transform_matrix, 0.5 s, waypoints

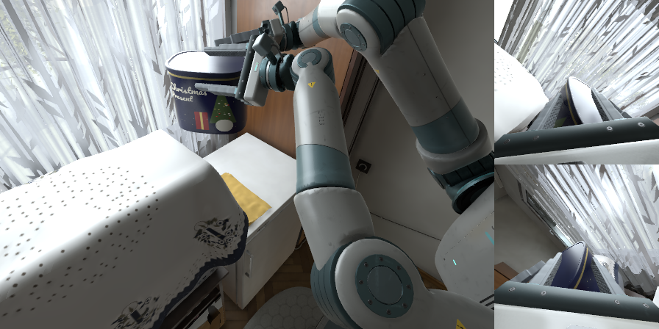R 655 -533 1508, 96 25 -15, 7 -69 -72, 73. L 678 -405 1512, 81 -56 -19, -25 -61 75, 73. Camera 603 170 1731, -4 -74 -67, -100 3 2
right matrix: 0.284 0.070 0.956 0.655 -0.678 -0.690 0.252 -0.533 0.678 -0.720 -0.148 1.508; gripper: 0.073
left matrix: 0.535 -0.251 0.807 0.678 0.558 -0.612 -0.561 -0.405 0.634 0.750 -0.187 1.512; gripper: 0.073

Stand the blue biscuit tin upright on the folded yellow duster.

right matrix: 0.144 -0.059 0.988 0.553 -0.755 -0.652 0.071 -0.590 0.640 -0.756 -0.138 1.468; gripper: 0.072
left matrix: 0.695 -0.454 0.558 0.606 0.349 -0.466 -0.813 -0.493 0.629 0.759 -0.166 1.472; gripper: 0.071
